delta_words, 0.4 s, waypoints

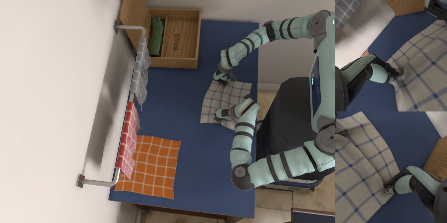R 155 1346 698, 47 88 -5, -88 47 10, 0, tips 12 33 106, 18 41 105, 3 40 107. L 124 1335 511, 1 100 3, 99 0 -16, 0, tips 12 -34 105, 21 -40 105, 4 -43 106. Base. Camera 1364, -8 92 38, 100 9 0

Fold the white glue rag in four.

R up 3 tipaway 0t502520493i499491496m501493496 L up 2 near 1t503483493i496509496m500506497 B500500500
